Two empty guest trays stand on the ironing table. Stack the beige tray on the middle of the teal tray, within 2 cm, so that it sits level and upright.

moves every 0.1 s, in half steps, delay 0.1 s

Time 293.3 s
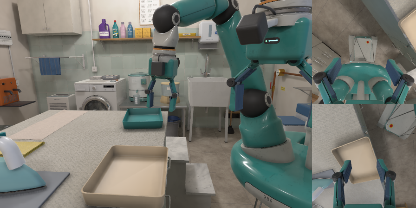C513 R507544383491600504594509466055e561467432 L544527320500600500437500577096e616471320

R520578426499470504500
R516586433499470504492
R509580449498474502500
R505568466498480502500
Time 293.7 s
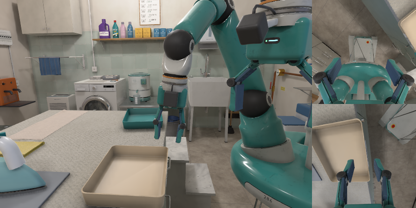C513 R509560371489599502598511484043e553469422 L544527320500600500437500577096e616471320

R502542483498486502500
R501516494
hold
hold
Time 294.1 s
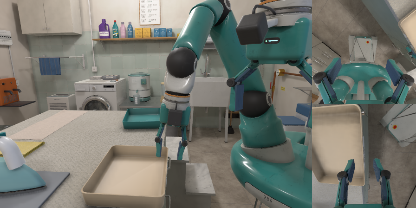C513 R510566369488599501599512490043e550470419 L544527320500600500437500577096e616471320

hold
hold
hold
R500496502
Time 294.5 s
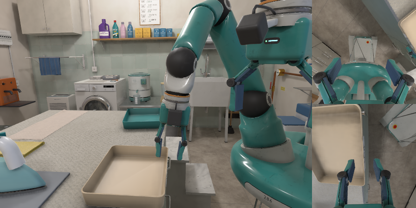C513 R509566369488599501599512490043e550470419 L544527320500600500437500577096e616471320

hold
hold
R500502500500500500485
R496528501
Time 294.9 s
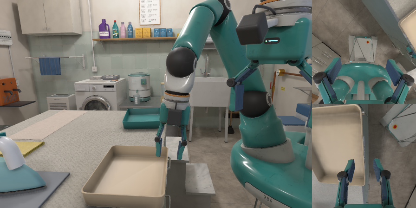C513 R509566369488599501599512490043e550470419 L544527320500600500437500577096e616471320

R492556502
R492560500
R496548501
R498524500
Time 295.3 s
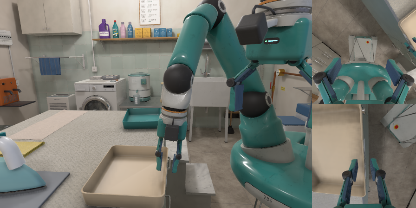C513 R508579369488599501599512490028e544473415 L544527320500600500437500577096e616471320

R500506502
hold
hold
R500496500500500500471
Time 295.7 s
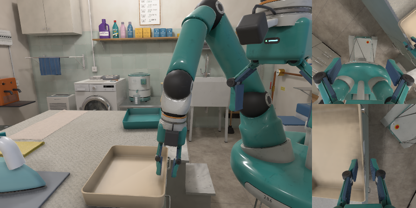C513 R508579369488599501599512490028e543473414 L544527320500600500437500577096e616471320

hold
hold
hold
hold
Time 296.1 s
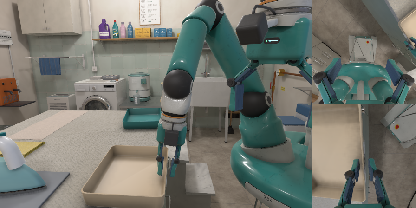C513 R508579369488599501599512490008e543473414 L544527320500600500437500577096e616471320

hold
hold
hold
R500494502
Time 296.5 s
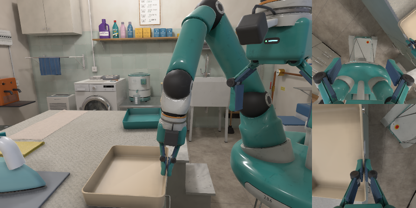C513 R508579369488599501599512490002e543473414 L544527320500600500437500577096e616471320

R501476506
R502454518
R500438545
R500434576
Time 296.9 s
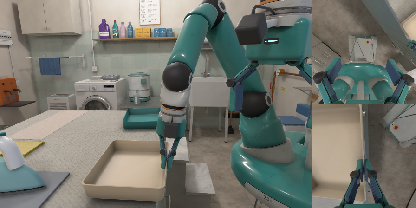C513 R508571373488599501599512490002e548471420 L544527320500600500437500577096e616471320

R501444596500500500500
R503458604502498500500
R502470608502496500500
R502478610500496498500
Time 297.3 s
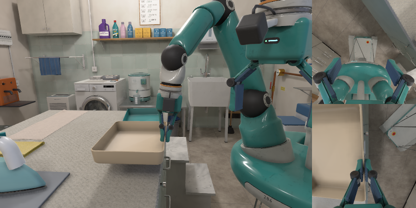C513 R508562395489599500599511492002e561467435 L544527320500600500437500577096e616471320

R500482613
R500486613502498500500
R502490612502496500500
R500492613502496498500
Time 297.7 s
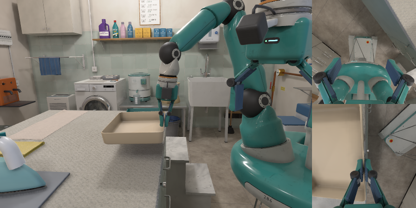C513 R508560419491600499599509494002e572465440 L544527320500600500437500577096e616471320

R500494613
R500496613502498500500
R499496613502496500500
R500496613502496498500
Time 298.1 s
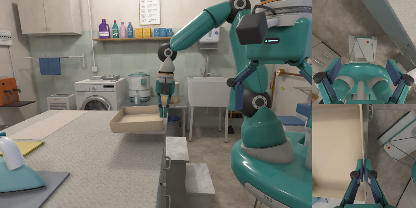C513 R509559445494600498600506497002e574465439 L544527320500600500437500577096e616471320

R500498613
R501498615502498500500
R499498615502496500500
R499496615502496498500
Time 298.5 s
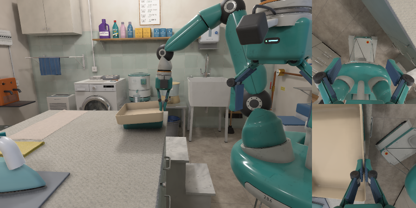C513 R509559466495600497600505499002e568466440 L544527320500600500437500577096e616471320

R501498615502496498500
R500498611
R500498592502498500500
R501498569
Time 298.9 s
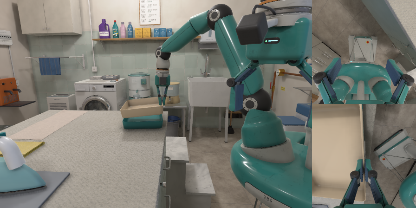C513 R509559489497600497600503501002e561471447 L544527321500600500437500577096e616471320

R500498539
hold
hold
hold
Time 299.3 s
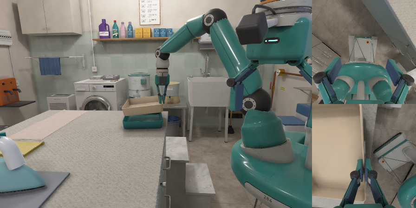C513 R509559494497600498600503501002e559473450 L544527320500600500437500577096e616471320

R494506501500498498500
R490514502497496497500
R492518502
R498518502
